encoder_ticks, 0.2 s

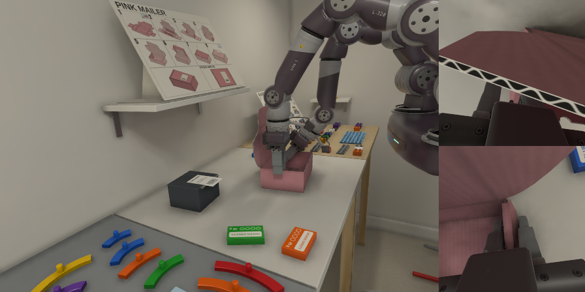R joints -13 24 47 104 10 -34 3, 477 -113 836, 63 5 -78, 1 -100 -5, 21. L joints -12 31 22 94 1 32 8, 455 102 881, 0 -1 -100, -4 -100 1, 30. Torso joints 687. Base. Camera 300 878 1181, 40 -88 -27, -92 -39 -8
1898,2321,2578,3231,2160,1666,2086,21,1912,2402,2302,3119,2064,2416,2143,30,687,0,0,2048

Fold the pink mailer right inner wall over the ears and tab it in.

1851,2337,2572,3231,2311,1626,1986,21,1908,2416,2307,3113,2048,2404,2165,30,686,0,0,2048
